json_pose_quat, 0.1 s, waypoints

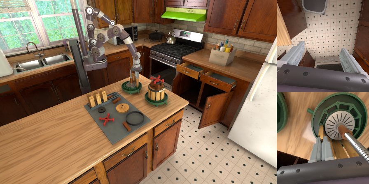R 369 -436 1070, 0 1 -100, -77 63 1, 5. L 320 186 1272, 0 -1 -100, 1 100 -1, 94. Base. Camera -99 -1649 1777, 30 77 -57, 92 -38 -3
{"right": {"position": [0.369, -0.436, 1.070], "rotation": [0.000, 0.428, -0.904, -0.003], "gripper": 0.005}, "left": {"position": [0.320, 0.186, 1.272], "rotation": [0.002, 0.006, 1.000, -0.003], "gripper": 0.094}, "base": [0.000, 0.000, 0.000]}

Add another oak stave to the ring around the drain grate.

{"right": {"position": [0.368, -0.435, 1.069], "rotation": [0.001, 0.425, -0.905, 0.002], "gripper": 0.026}, "left": {"rotation": [0.003, 0.006, 1.000, -0.004]}}
